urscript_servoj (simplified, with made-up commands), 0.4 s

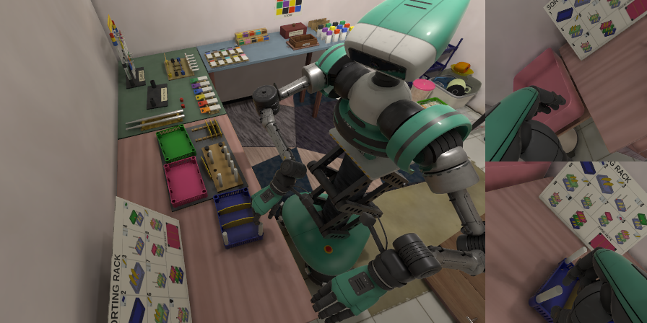R joints 83 7 -90 92 39 -82 81, 488 125 135, 1 0 -100, 99 13 1, 20, tips 15 23 124, 15 70 125, 7 44 66, -10 40 60, -22 41 54. L joints -5 57 34 123 62 -85 12, 426 419 236, 0 -1 -100, -100 1 0, 96, tips 15 12 123, 21 -106 124, 4 -106 125, -13 -107 122, -28 -104 102. Torso joints 247. Base. Camera 668 486 907, -20 -62 -76, -94 35 -4
right: servoj([1.4457, 0.1260, -1.5735, 1.6130, 0.6771, -1.4239, 1.4183])
right: rq_move(203)
right: set_thumb([0.015, 0.023, 0.124])
right: set_index([0.015, 0.070, 0.125])
right: set_middle([0.007, 0.044, 0.066])
right: set_ring([-0.010, 0.040, 0.060])
right: set_little([-0.022, 0.041, 0.054])
left: servoj([-0.0939, 0.9990, 0.5896, 2.1413, 1.0864, -1.4877, 0.2012])
left: rq_move(0)
left: set_thumb([0.015, 0.012, 0.123])
left: set_index([0.021, -0.106, 0.124])
left: set_middle([0.004, -0.106, 0.125])
left: set_ring([-0.013, -0.107, 0.122])
left: set_little([-0.028, -0.104, 0.102])
set_torso([0.247])
set_base([0.000, 0.000, 0.0000])

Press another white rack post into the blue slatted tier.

right: servoj([1.4225, 0.1396, -1.5954, 1.6578, 0.6493, -1.4346, 1.4547])
right: rq_move(198)
right: set_thumb([0.015, 0.021, 0.124])
right: set_index([0.015, 0.072, 0.125])
right: set_middle([0.006, 0.044, 0.073])
right: set_ring([-0.010, 0.041, 0.063])
right: set_little([-0.021, 0.039, 0.059])
left: servoj([-0.0918, 1.0012, 0.5894, 2.1406, 1.0879, -1.4886, 0.2022])
set_base([0.000, 0.000, 0.0001])
